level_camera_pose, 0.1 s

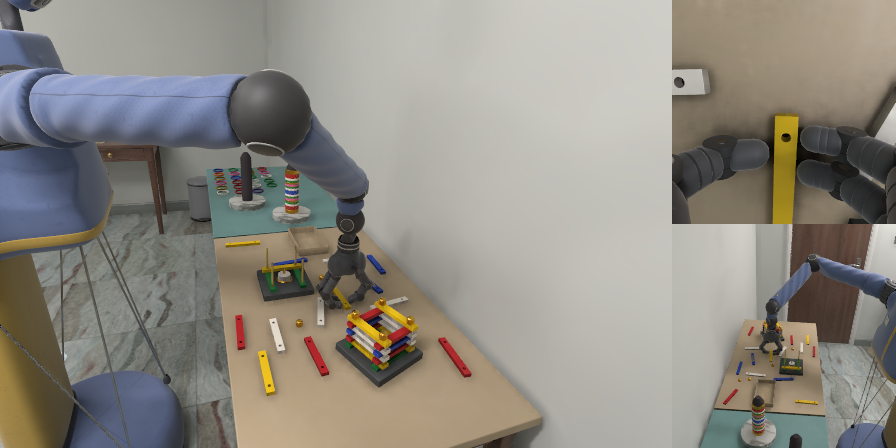R 57 642 910, 0 100 0, -93 0 -37, 23, tips 0 -24 158, 15 22 160, -15 22 160. Base. Camera 644, 2 40 92, 100 -5 0
R514661478500600500407500463023t500500500i500500500m500500500 B500500500

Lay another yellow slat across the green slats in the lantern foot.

R514661477500600500407500463013t500506500i500496500m500495500
